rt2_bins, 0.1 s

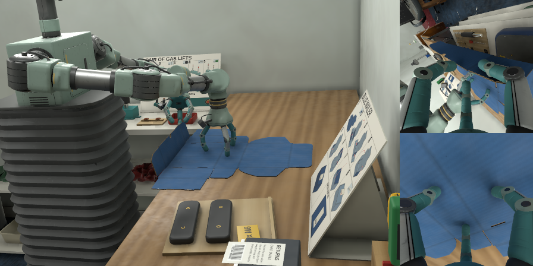R 564 79 17, 0 1 -100, -51 86 1, 97, tips 0 -57 147, 48 28 146, -51 28 147. L 385 176 85, 17 -79 -59, -18 57 -80, 43, tips 0 32 148, 24 -14 147, -24 -14 147. Base. Camera 920 -1463 583, -26 92 -30, 97 24 -9

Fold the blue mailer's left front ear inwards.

0 128 128 128 128 128 128 79 128 128 128 128 128 128 128 128 128 132 134 128 129 126 125 182 128 128 128 128 128 128 128 128 128 128 128 128
